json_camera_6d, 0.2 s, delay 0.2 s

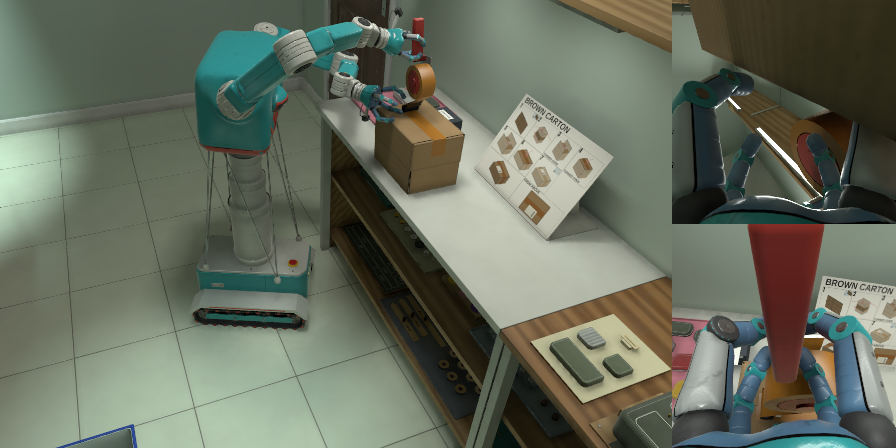R 258 -554 1859, 89 9 46, 7 95 -30, 27, tips 0 -19 123, 21 0 122, 0 22 123, -19 0 122. L 198 -378 1918, 83 43 -35, 32 13 94, 65, tips 0 40 123, 40 0 123, 0 -39 123, -39 0 123. Base. Camera 1112, 2 -79 -61
{"right": {"position": [0.258, -0.554, 1.859], "rotation": [0.459, -0.299, -0.837, 0.065, 0.951, -0.304], "gripper": 0.027, "thumb": [0.000, -0.019, 0.123], "index": [0.021, 0.000, 0.122], "middle": [0.000, 0.022, 0.123], "ring": [-0.019, 0.000, 0.122]}, "left": {"position": [0.198, -0.378, 1.918], "rotation": [-0.450, 0.893, 0.027, 0.322, 0.135, 0.937], "gripper": 0.065, "thumb": [0.000, 0.040, 0.123], "index": [0.040, 0.000, 0.123], "middle": [0.000, -0.039, 0.123], "ring": [-0.039, 0.000, 0.123]}, "base": [0.000, 0.000, 0.000]}

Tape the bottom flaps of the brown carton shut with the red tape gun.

{"right": {"position": [0.233, -0.589, 1.922], "rotation": [0.436, -0.405, -0.803, 0.086, 0.908, -0.411], "gripper": 0.013, "thumb": [0.002, 0.007, 0.106], "index": [-0.023, 0.007, 0.081], "middle": [0.006, -0.023, 0.080], "ring": [0.014, 0.010, 0.097]}, "left": {"position": [0.200, -0.370, 1.926], "rotation": [-0.457, 0.889, 0.000, 0.311, 0.160, 0.937], "gripper": 0.072, "thumb": [0.000, 0.046, 0.122], "index": [0.040, 0.000, 0.123], "middle": [0.000, -0.039, 0.123], "ring": [-0.040, 0.000, 0.123]}, "base": [0.000, 0.000, 0.000]}
